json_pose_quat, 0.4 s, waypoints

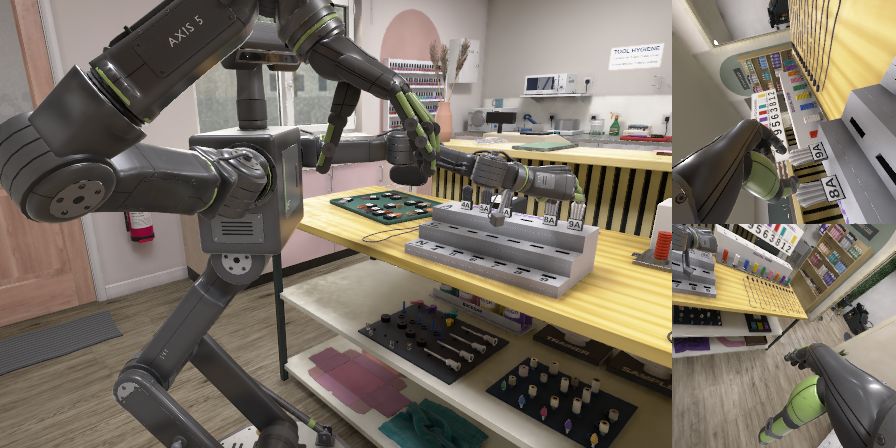R 289 -425 351, 0 0 -100, 100 0 0, 96, tips 15 -12 123, 21 106 124, 4 106 125, -13 107 122, -28 104 102. L 725 88 188, 58 70 -42, -80 58 -15, 23, tips 15 -21 125, 15 -73 125, 7 -44 74, -10 -40 65, -22 -40 58. Base. Camera 297 -912 421, -10 95 -28, 99 10 -2
{"right": {"position": [0.289, -0.425, 0.351], "rotation": [0.002, -0.707, -0.707, 0.000], "gripper": 0.096, "thumb": [0.015, -0.012, 0.123], "index": [0.021, 0.106, 0.124], "middle": [0.004, 0.106, 0.125], "ring": [-0.013, 0.107, 0.122], "little": [-0.028, 0.104, 0.102]}, "left": {"position": [0.725, 0.088, 0.188], "rotation": [0.503, -0.419, 0.733, 0.187], "gripper": 0.023, "thumb": [0.015, -0.021, 0.125], "index": [0.015, -0.073, 0.125], "middle": [0.007, -0.044, 0.074], "ring": [-0.010, -0.040, 0.065], "little": [-0.022, -0.040, 0.058]}, "base": [0.000, 0.000, 0.000]}

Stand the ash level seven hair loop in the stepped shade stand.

{"right": {"position": [0.289, -0.424, 0.351], "rotation": [0.001, -0.707, -0.707, 0.000]}, "left": {"position": [0.662, 0.211, 0.226], "rotation": [0.507, -0.592, 0.617, 0.108], "gripper": 0.024, "thumb": [0.015, -0.020, 0.125], "index": [0.015, -0.074, 0.125], "middle": [0.007, -0.044, 0.073], "ring": [-0.010, -0.040, 0.066], "little": [-0.021, -0.039, 0.060]}}
